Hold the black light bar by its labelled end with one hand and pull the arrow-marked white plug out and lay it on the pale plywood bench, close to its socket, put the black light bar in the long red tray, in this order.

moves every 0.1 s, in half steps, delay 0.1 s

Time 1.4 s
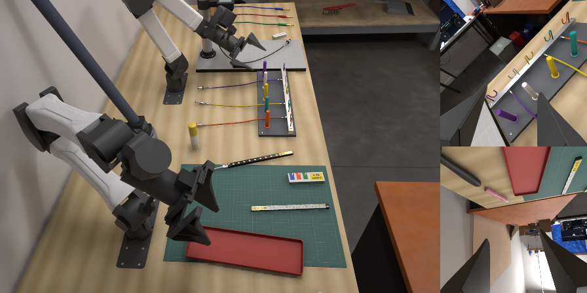C546 R493646333580557482519504598075 L529656502582541460443564448075

hold
R503502502504498505500 L505490486503506502500
R509506509509494511500 L513474468509518509500
R515508521515490521500 L526456437515530513500
R520508537519484526500 L537444408521540515500
R523510554519482528500 L543454386526544519500
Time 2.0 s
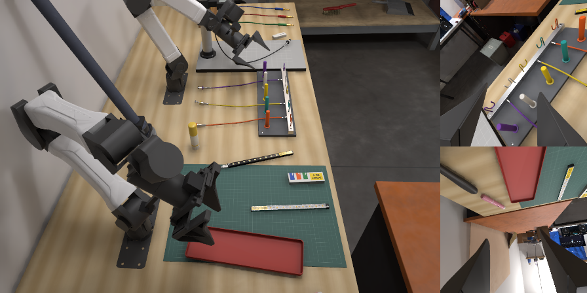C546 R496648337574567492513497599075 L533649492571550451431562463075

R522516565516482529500 L544470377529542521500
R517518576511482525500 L543486371533542519500
R509516580506484522500 L536498371534540517491
R502512580502486514500 L531508372537540514500
R498512578500488510491 L529516371541540512486
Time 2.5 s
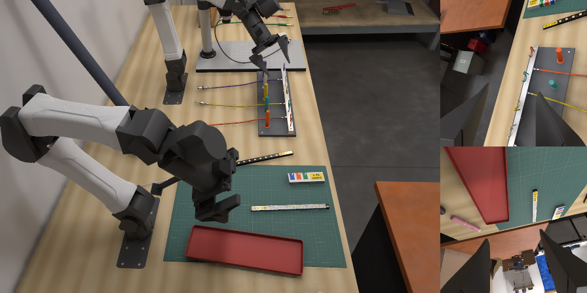C546 R499653354560579508500490600075 L543645463547571447417556503066

R497512576498490506500 L522524370546542508500
R496518578497490508490 L513534372550544506490
R494524577496490505500 L501544382552546503500
R490530579496488505491 L495554393553548501491
R488534578496488505500 L489560406554548500500
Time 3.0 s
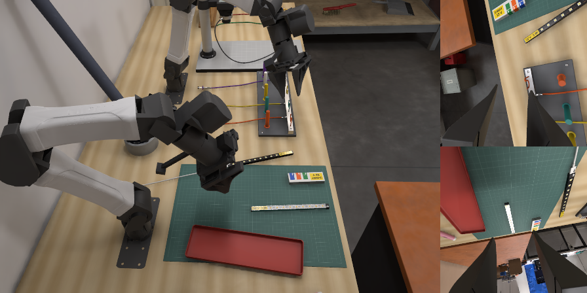C546 R498656372556582512491492599047 L547652435530589465426545550038

R488536578495490504490 L486562421554550497490
R490536576495490504500 L483564434552550496500
R491538575495490504491 L485566445552550493500
R492542573494492505500 L484566457549550493500
R493544571492492504500 L482564467546548494500
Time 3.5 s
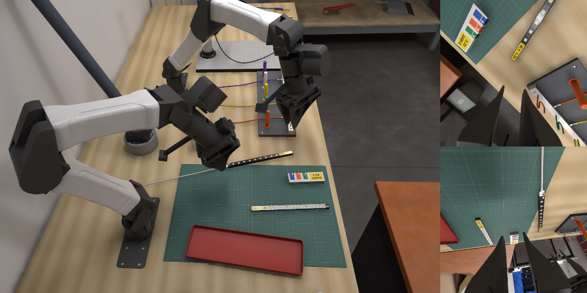C546 R496663390552584514482494598028 L545665419527596492455520587028

R494546567492492504500 L480558476541542495500
R496542561493494503500 L484548484534534497500
R499534553496496499500 L489534492523522499500
R503528544497496498500 L492522497
R505516533
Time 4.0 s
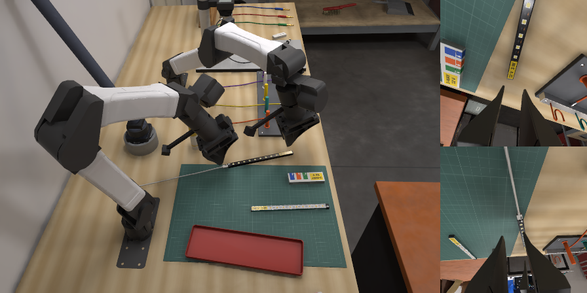C546 R494673402549586512477500597028 L542673415531595505476502597028

hold
hold
L496510505
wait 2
R517506510500504497500 L495524496505500504500
R532522513497506498500 L492542484501498506500
R533536512496506499500 L490556483500498507500
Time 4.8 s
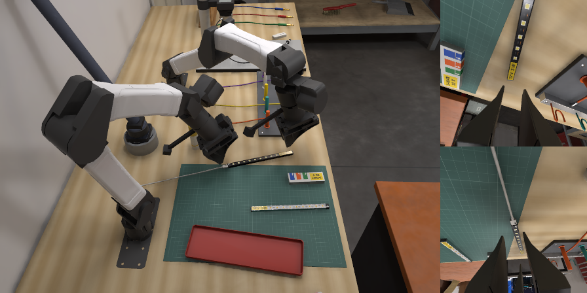C546 R495676404549587510478501597028 L542674415530595506476502597028

R520544502497506500500 L489558492501498506500
R510540497497504500500 L488556499504500505500
R502538494 L490542500
R499530492 L496518495
L496518495
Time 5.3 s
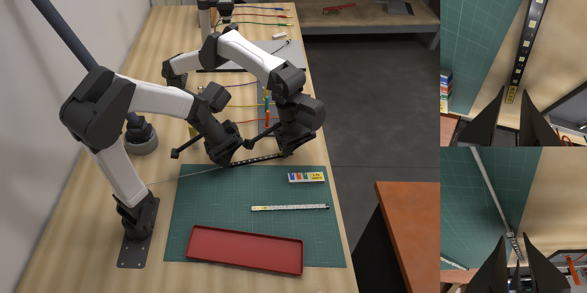C546 R498684405548587508479502598028 L540684414527596507475500597028

hold
hold
R500512493497502500472 L496516495500500500472
hold
hold
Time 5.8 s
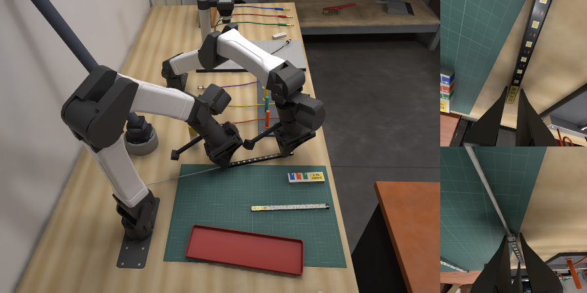C546 R498684406548587509479501598011 L541684413528596506476501597012

hold
hold
hold
R499512484494504501510
hold
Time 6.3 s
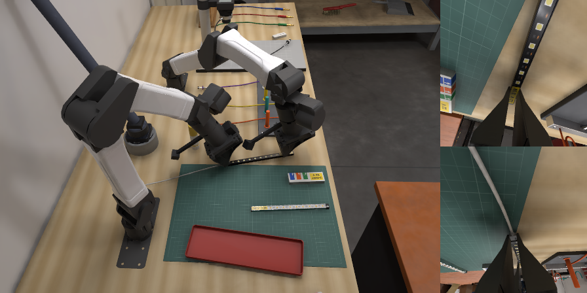C546 R498684406549587509479501598021 L541684413528596506477501597011

hold
hold
R497512488496502499500
R495506489497504493500
R495500494501506486500
R494494495504508481500
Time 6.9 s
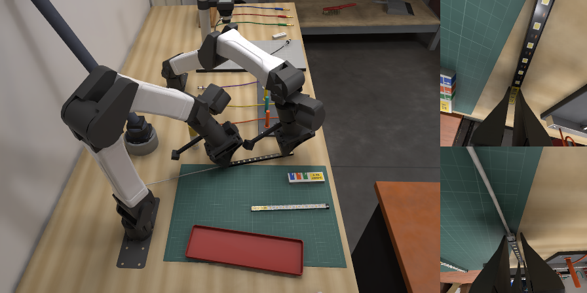C546 R498684406551586509480501598021 L541684413528596506477501597011

R493492500505506479500
R498494503
R502500504
hold
hold
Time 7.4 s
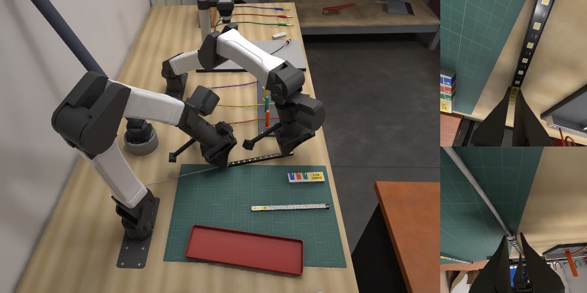C546 R497683406559580510483501598021 L541684413528596506477501597011

hold
R500502497500500497479
hold
hold
hold
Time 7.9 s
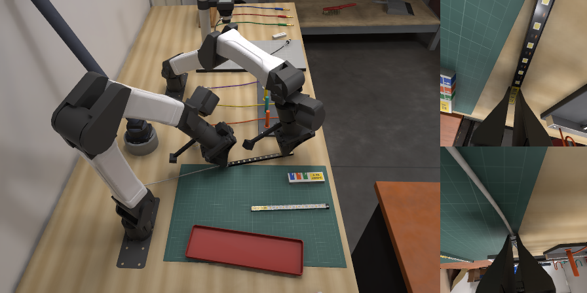C546 R497684406559580509483502599009 L541684414528596506476501597011

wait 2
R480508493497498508500 L503530510504494501500
R464516482491494516500 L516540516508492499500
R450522474486492522500 L517546517510492497500
R435524468484492526500 L522550518511492495500
R423518470483492527500 L523552519
R417510472
R423502477490494517500
R442494485496498509500
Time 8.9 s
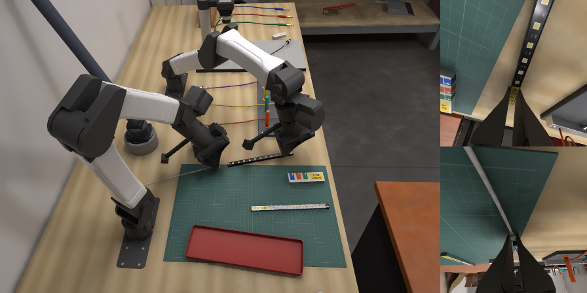C546 R488683403554584506480505598009 L541684414528596506476501597011

R463494493499500504500
R482496494499500502500
R492500494
hold
R497500498501498498500 L520548517510492497500
R505498514506492495500 L506532509506494499500
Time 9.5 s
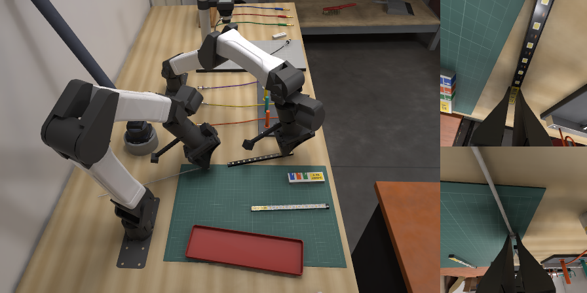C546 R484683403552585507480505598009 L541684414528596506476501597011

R514498532511484491500 L493518500500498503500
R518506540513480489500 L490514497
R514514535510482493500
R506522519
R500522507500494500500
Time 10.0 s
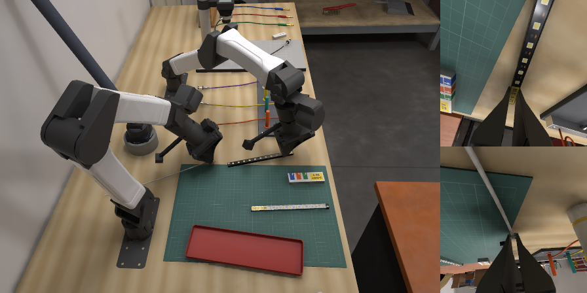C546 R487683410556580519470499595009 L541684413528596506476501597011

R497518500
hold
hold
hold
R495512496497498500513 L493516503502498504515
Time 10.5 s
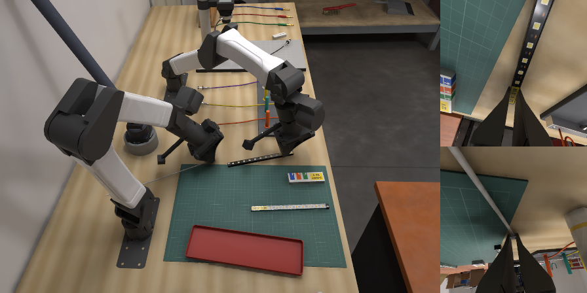C546 R488684411557580520469498595009 L541684413528596506476501597011

hold
hold
R495514486493500503500 L496516492
hold
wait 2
R498486489497500500500 L499482492500502497500
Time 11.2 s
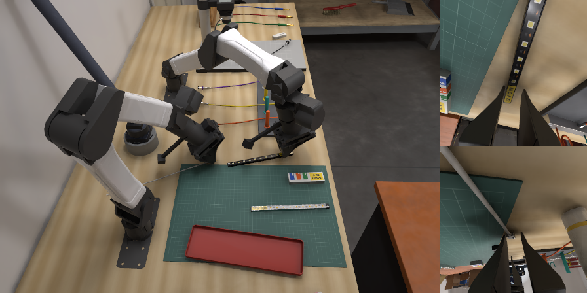C546 R488684412557580521468497595022 L540684414527596507476499597026

R503464490500500500500 L500446493500506493500
R505448494 L502410501501510486500
R511448498501500498503 L503394517501514481503
R526458501501502498500 L501384543502516477500
R542470500501504498505 L501378567499518474504
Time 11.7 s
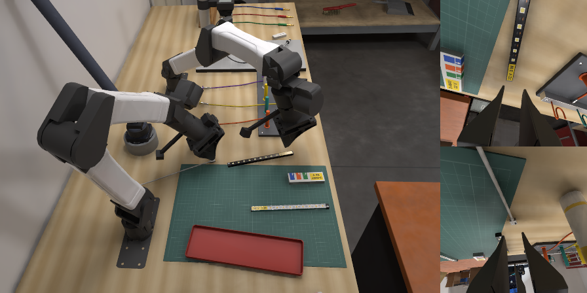C546 R489677410557580520469498595025 L541668417537593506484500599029

R564482500500506500500 L499386588499516474500
R583492501497508500504 L506400605498514476503
R601498504496510499500 L504426618501512478500
R613500507497512498500 L497446624503510482500
R615508509500512497500 L488462617502510487500
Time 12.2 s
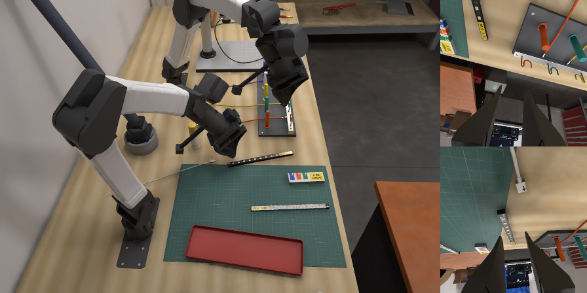C546 R505675409558580515475500597034 L541649437551586501495503600035

R606518510500510497500 L482470603501508488500
R574532507498506499500 L481480578500506490500
R545542506 L486486554
R520544502499500502500 L493492530498502496500
R509540501
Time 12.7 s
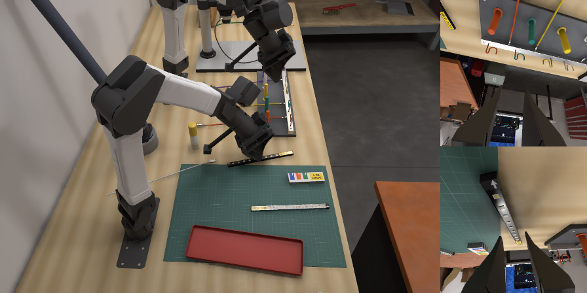C546 R523682411560580510481502598034 L538644457557582500499501600035

R500530497
R496522495
hold
hold
R496512495498498503466
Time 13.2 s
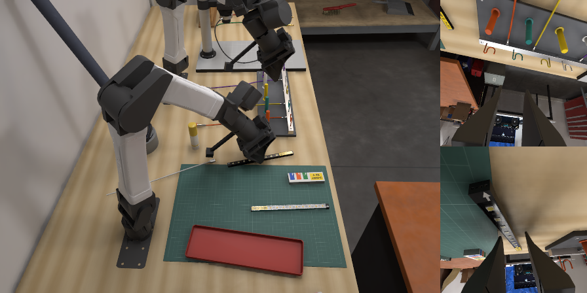C546 R523684411560579510481502598034 L538644457557582500499501600035

hold
hold
hold
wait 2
R495488489
R495462479499500502500
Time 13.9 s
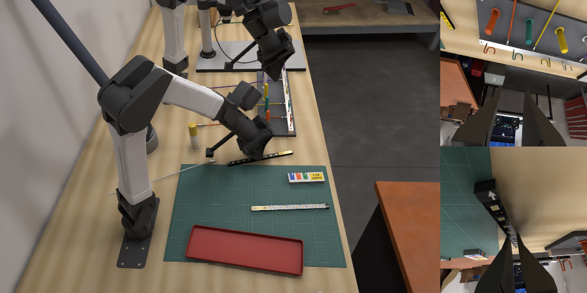C546 R523684411560579510481502598011 L538644457557582500499501600035

R491440451500504500500
R490428429502510497500
R485444405504516495500
R475476388502518497500
R466502377500520503500
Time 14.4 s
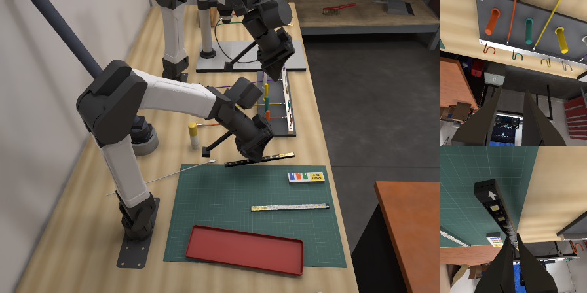C546 R521673396562578506488502599011 L538644457557582500499501600035

R464508378499520504500
R468504381500520503500
R469500382500520500500
R468500383500520500500
R466504382499520502500
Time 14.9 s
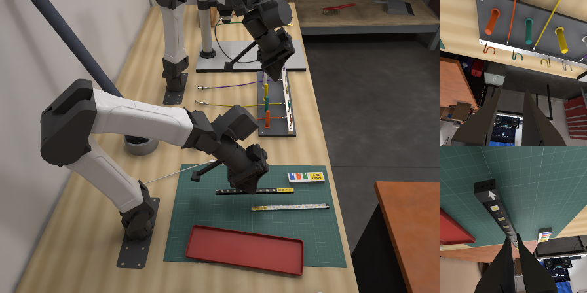C546 R515673369562579495506502600011 L538644457557582500499501600035

R465510381500518503500
R467514388500516503500
R472516406500512503500
R478516428502508501500
R488510459
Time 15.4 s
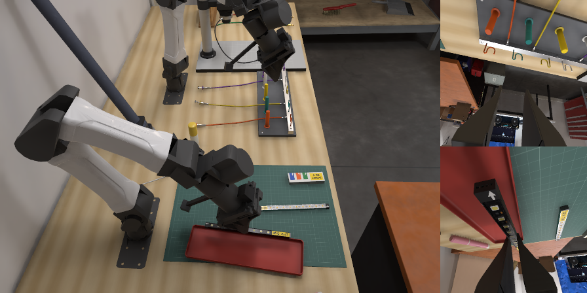C546 R509675343559580487519502598011 L538644457557583500499501600035

R494504484
hold
hold
R500518500498498499500
R497534500499498502500
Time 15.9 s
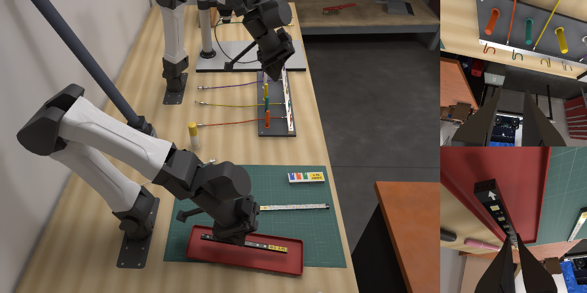C546 R507677340559580486520502598011 L538644457557583500499501600035

R496542499
R498536499
R500528500
R500522500
hold
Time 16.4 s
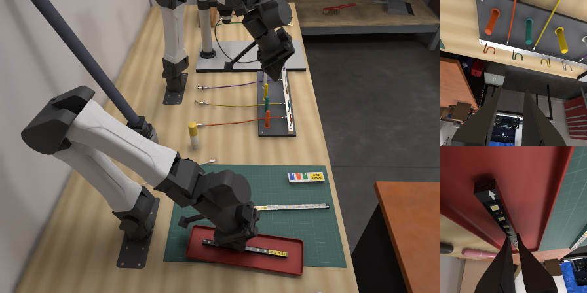C546 R508683340560579486520502598011 L538644457557583500499501600035

hold
hold
R488516503501500506511
hold
hold
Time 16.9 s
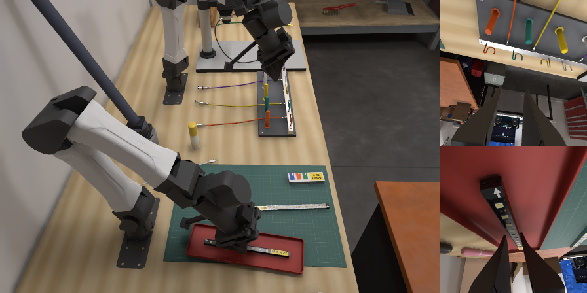C546 R509683340560578486520502598022 L538644457557583500499501600035

hold
R486514502
R488492503
R492462501501498506505
R500424490
R518390476500498500512
R528378458500500497500
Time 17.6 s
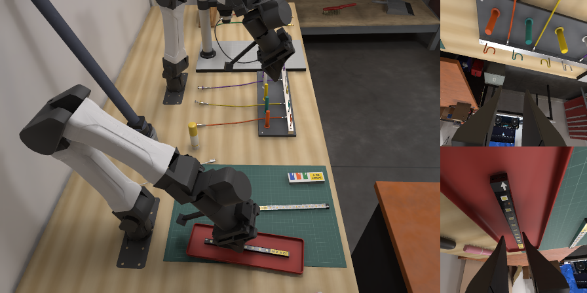C546 R508675339557581487520502598037 L538644457557583500499501600035

R526386447500500497506
R521412451
R512438462
R506464477
hold
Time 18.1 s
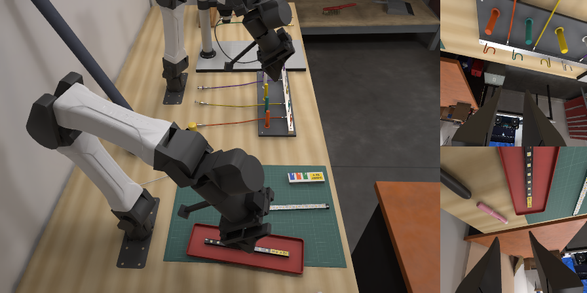C546 R512654329558580486520503598045 L538644457556583500499501600035

hold
hold
hold
hold
hold
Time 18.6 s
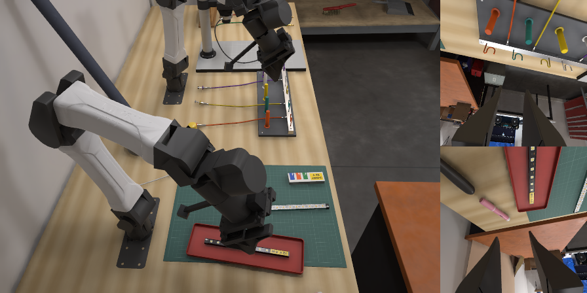C546 R512653328558580486520503598045 L538644457556583500499501600035

hold
hold
hold
hold
hold
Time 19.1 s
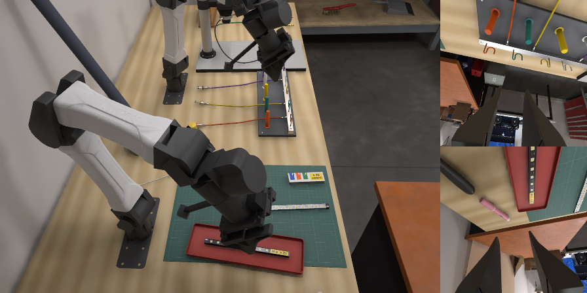C546 R512653328558580486520503598045 L538644457556583500499501600035

done
